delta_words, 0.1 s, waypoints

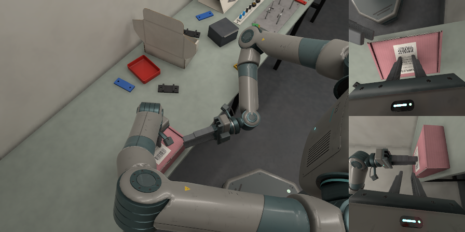R 53 895 420, -94 7 -33, 11 99 -9, 30. L -70 940 413, -1 100 0, -63 0 -78, 34. Base. Camera 1825, 1 86 51, 100 -1 0

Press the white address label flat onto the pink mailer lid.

R left 1 away 1 tipright 1 L down 5 tipaway 0 B500500500
